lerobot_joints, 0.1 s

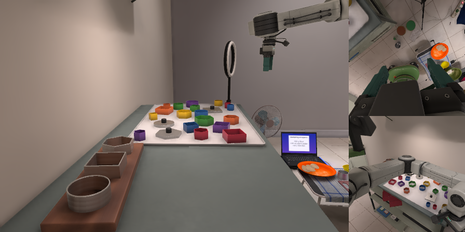R joints -31 80 89 110 -81 -95 -78, 702 -172 197, 0 0 -100, 0 -100 0, 94. Torso joints 465. Base. Camera 449 1292 289, 49 -83 -25, -86 -50 -3
{"j1.pos": -30.8, "j2.pos": 79.5, "j3.pos": 88.6, "j4.pos": 109.8, "j5.pos": -80.6, "j6.pos": -94.8, "j7.pos": -78.4, "grip.pos": 100, "t1.pos": 465.2, "forward.pos": 0.0, "left.pos": 0.0, "turn_left.pos": 0.0}

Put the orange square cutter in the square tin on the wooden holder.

{"j1.pos": -30.8, "j2.pos": 79.8, "j3.pos": 88.2, "j4.pos": 109.8, "j5.pos": -81.0, "j6.pos": -95.1, "j7.pos": -78.5, "grip.pos": 100, "t1.pos": 446.1, "forward.pos": 0.0, "left.pos": 0.0, "turn_left.pos": 0.0}
